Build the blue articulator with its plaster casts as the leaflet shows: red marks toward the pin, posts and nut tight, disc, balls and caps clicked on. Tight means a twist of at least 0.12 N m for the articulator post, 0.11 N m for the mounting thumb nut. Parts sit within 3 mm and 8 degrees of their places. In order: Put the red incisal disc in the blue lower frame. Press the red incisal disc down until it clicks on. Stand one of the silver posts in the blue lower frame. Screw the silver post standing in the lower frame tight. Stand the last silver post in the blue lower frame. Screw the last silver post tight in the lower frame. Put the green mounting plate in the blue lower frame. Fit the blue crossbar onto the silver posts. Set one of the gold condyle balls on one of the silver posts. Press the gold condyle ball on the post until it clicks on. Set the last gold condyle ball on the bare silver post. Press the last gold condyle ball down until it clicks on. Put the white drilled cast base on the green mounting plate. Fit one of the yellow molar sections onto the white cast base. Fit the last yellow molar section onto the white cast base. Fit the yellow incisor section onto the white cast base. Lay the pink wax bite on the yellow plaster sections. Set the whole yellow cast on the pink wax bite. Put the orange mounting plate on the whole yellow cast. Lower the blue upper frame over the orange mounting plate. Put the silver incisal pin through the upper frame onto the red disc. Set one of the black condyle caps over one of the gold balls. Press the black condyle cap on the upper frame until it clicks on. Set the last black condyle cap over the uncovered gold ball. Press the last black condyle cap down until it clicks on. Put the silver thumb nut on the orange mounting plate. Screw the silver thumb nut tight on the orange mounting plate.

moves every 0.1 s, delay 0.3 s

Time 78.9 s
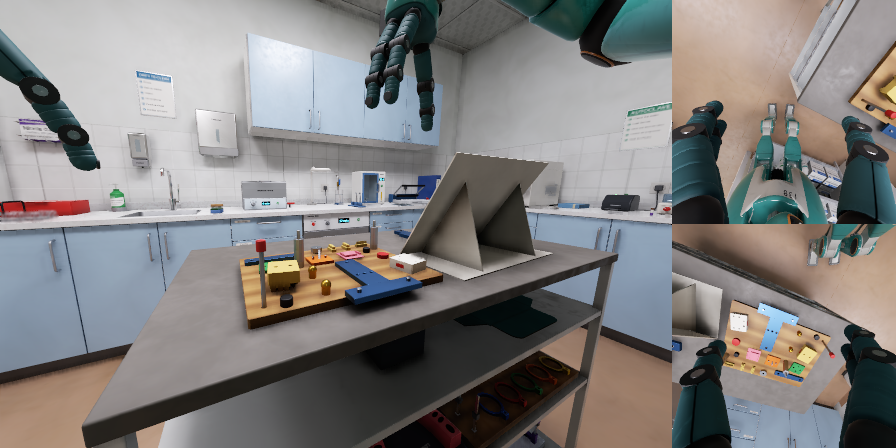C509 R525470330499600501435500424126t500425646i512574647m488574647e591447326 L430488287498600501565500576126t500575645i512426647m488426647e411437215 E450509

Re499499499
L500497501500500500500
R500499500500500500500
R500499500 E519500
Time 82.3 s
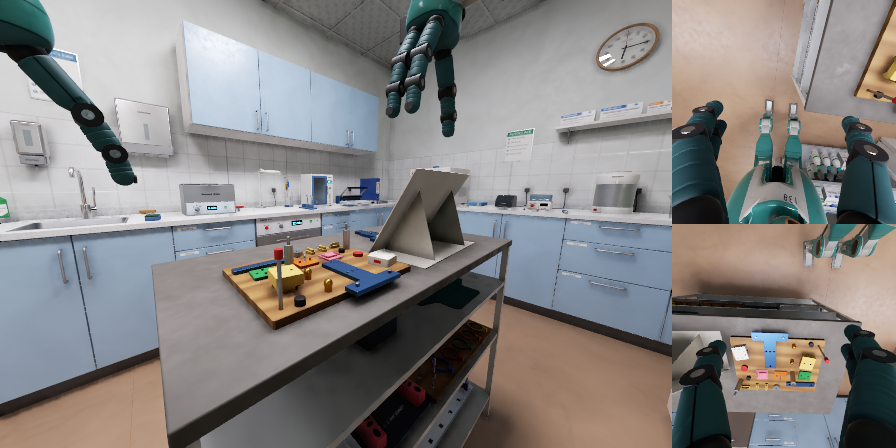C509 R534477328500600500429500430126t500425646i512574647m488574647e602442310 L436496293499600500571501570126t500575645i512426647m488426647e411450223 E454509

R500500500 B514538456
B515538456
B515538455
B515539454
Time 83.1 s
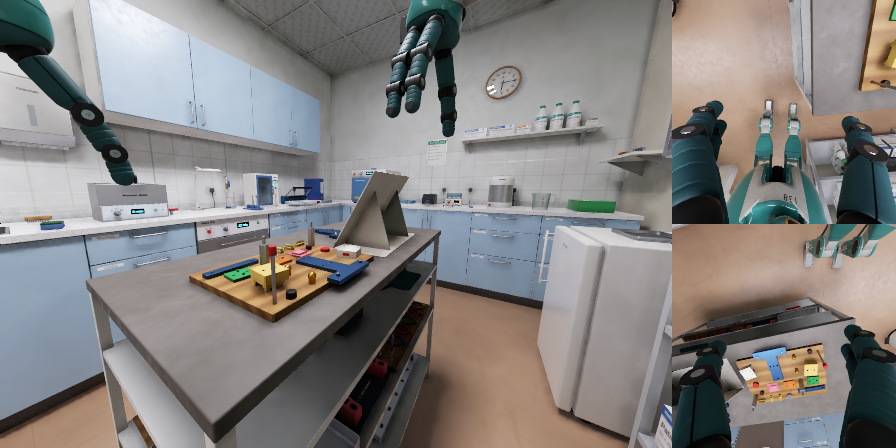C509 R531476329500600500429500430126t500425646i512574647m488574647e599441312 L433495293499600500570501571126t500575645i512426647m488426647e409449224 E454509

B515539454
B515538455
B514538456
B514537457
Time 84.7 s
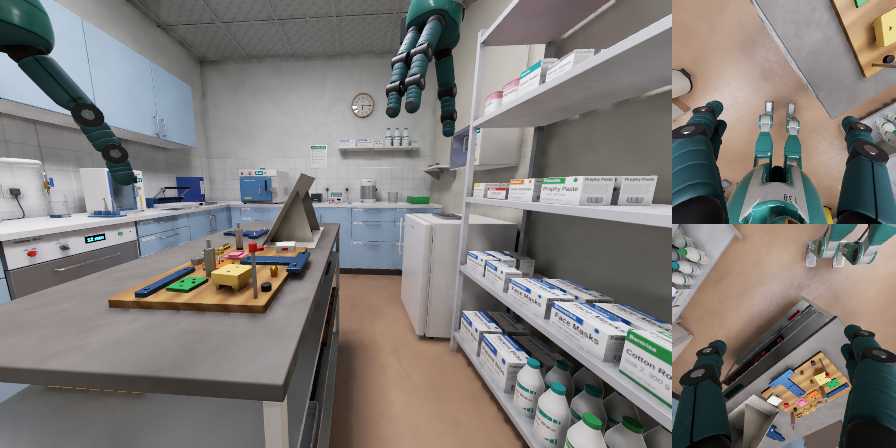C509 R532470327500600500430500429126t500425646i512574647m488574647e601435311 L435489291499600500570501572126t500575645i512426647m488426647e412443221 E454509

B508521475
B507520478
B506518480
B505516482
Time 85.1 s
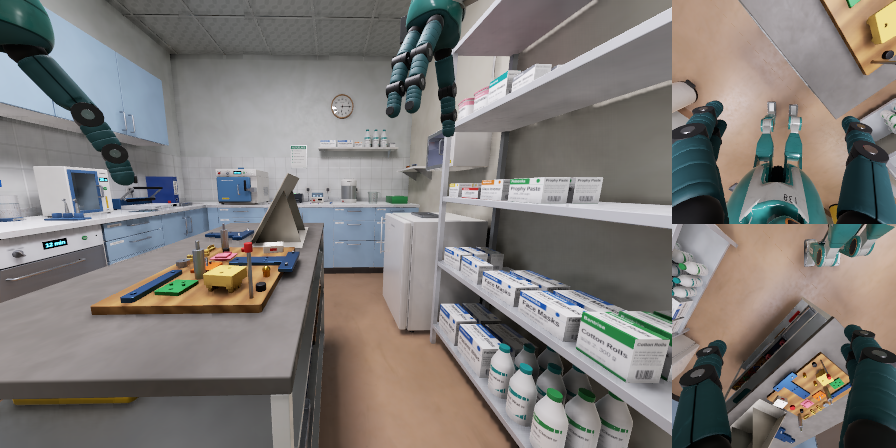C510 R532478329500600500429500430126t500425646i512574647m488574647e600443311 L434497293499600500571501571126t500575645i512426647m488426647e410451224 E454509

B505513484
B504511486
B504510489
B503508491
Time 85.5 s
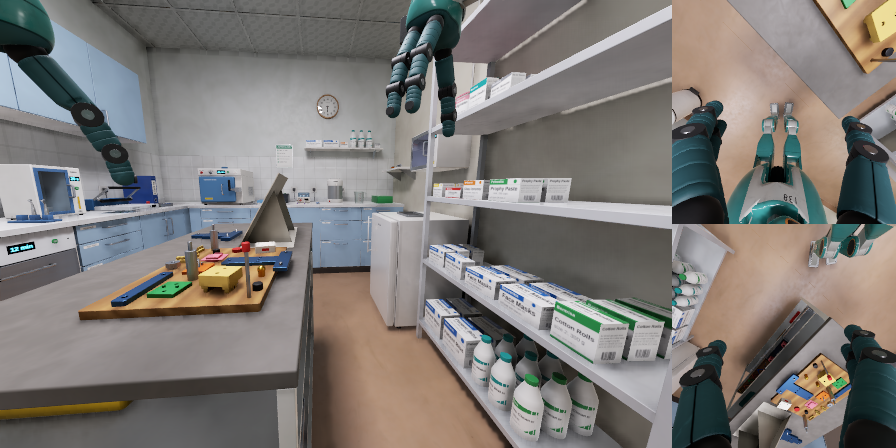C509 R531477330500600500429500430126t500425646i512574647m488574647e600442313 L434496294499600500571500571126t500575645i512426647m488426647e410451225 E454509

B502506493
B501504496
hold
B500500499
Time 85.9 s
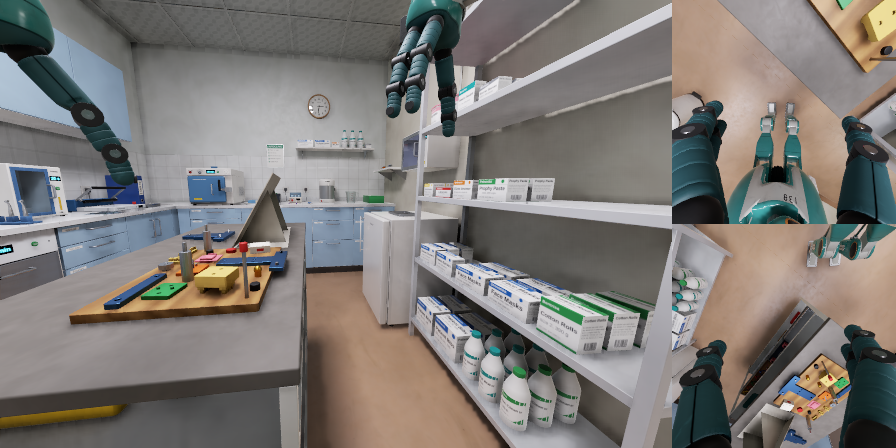C509 R532475329500600500429500430126t500425646i512574647m488574647e601440311 L434494293499600500571500571126t500575645i512426647m488426647e410449223 E454509

B501501499
B501504498
B502505497
B503506496
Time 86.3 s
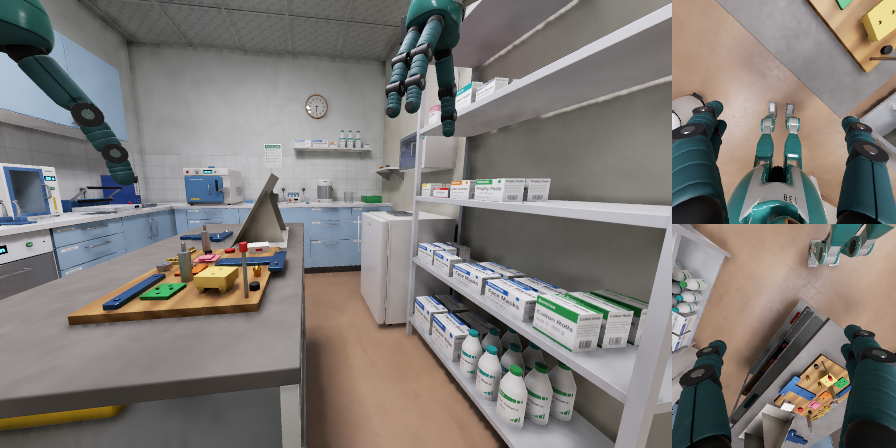C509 R532475329500600500429500429126t500425646i512574647m488574647e601440312 L435494293499600500570500571126t500575645i512426647m488426647e411449223 E454509

B503508496
B503510495
B504511494
B505512493
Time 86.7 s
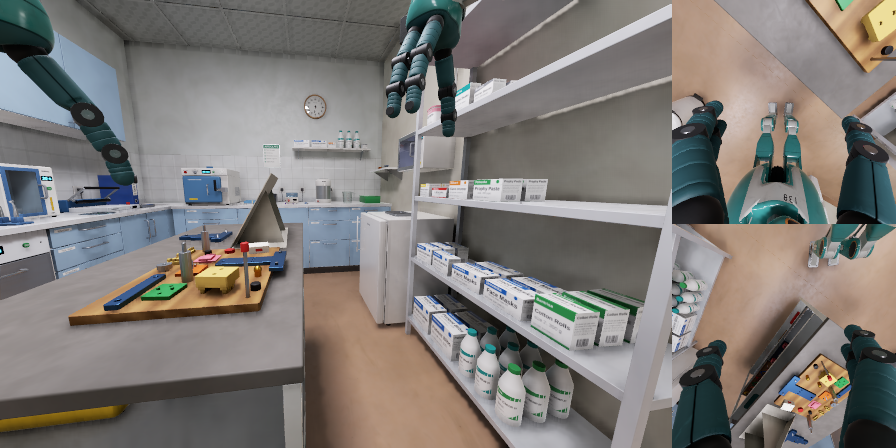C509 R534477330500600500429500430126t500425646i512574647m488574647e603442313 L436496295499600500571500571126t500575645i512426647m488426647e412450225 E454509

B505513492
B506514491
B507516490
B507517490
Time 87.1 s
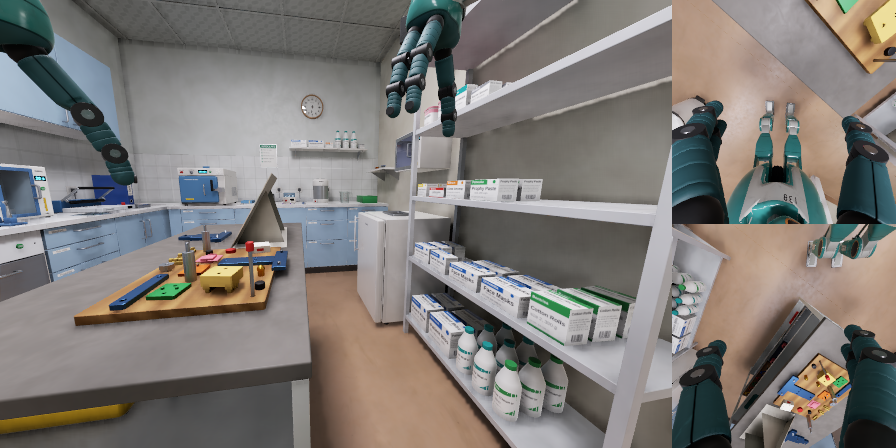C509 R531477328500600500430500429126t500425646i512574647m488574647e600442312 L433495292499600500570500571126t500575645i512426647m488426647e410450222 E454509

B507519489
B508520488
B508521487
B509522487
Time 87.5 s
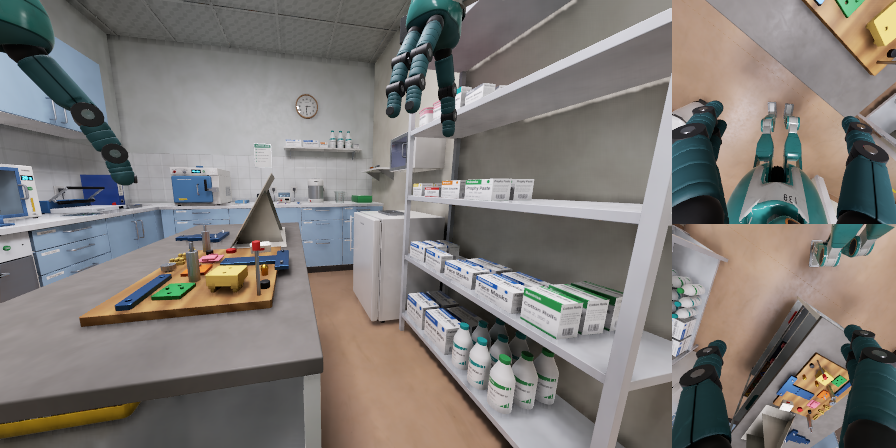C509 R531475327500600500429500429126t500425646i512574647m488574647e600440310 L434494291499600500570501571126t500575645i512426647m488426647e410448221 E454509

B510524487
B510525486
B510526485
B511526484
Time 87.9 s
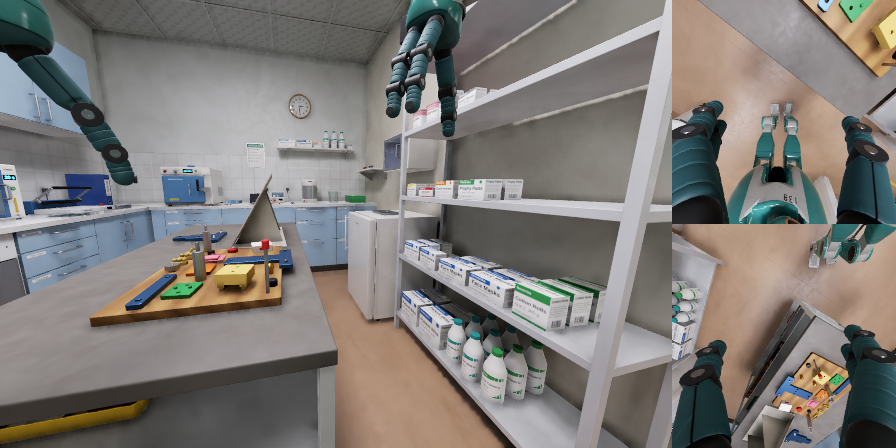C509 R529478328500600500430500429126t500425646i512574647m488574647e598443311 L431497291499600500570501572126t500575645i512426647m488426647e408451221 E454509

B511527483
B512529483
B512530482
B513531482
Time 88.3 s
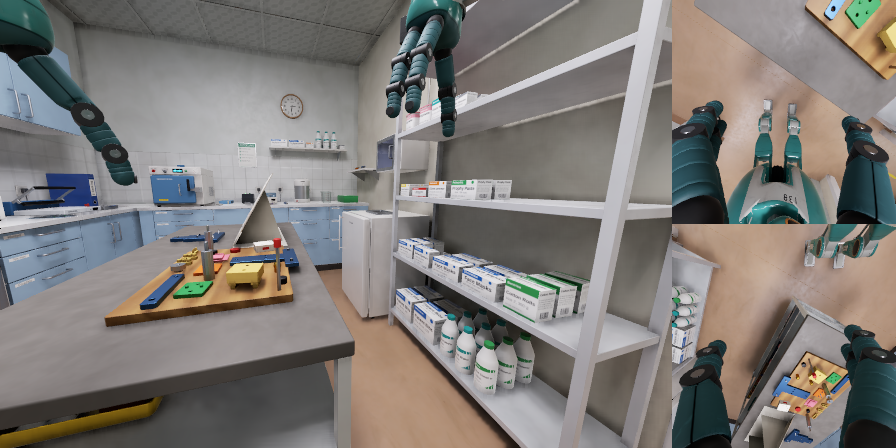C509 R530477328500600500429500429126t500425646i512574647m488574647e599442311 L433496292499600500570501571126t500575645i512426647m488426647e409450222 E454509

B513532481
B513533481
B514533480
B514534480
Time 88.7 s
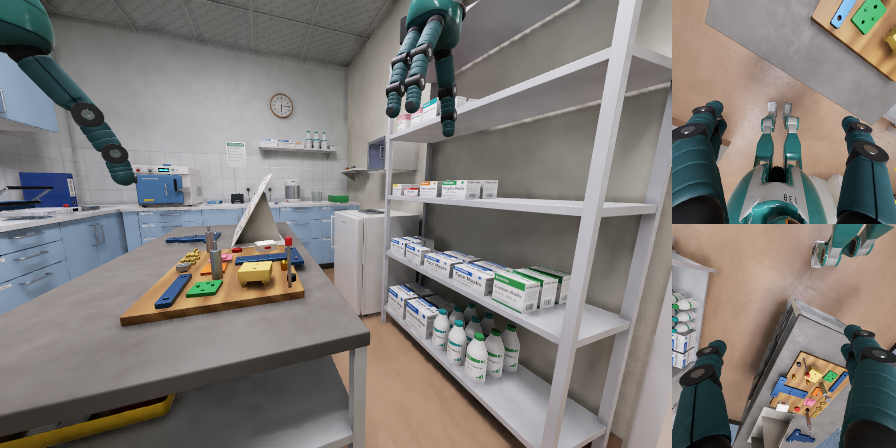C509 R530477328500600500429500429126t500425646i512574647m488574647e599442311 L432495292499600500570501571126t500575645i512426647m488426647e409450223 E454509

B514535479
B515536479
B515536478
B515537478
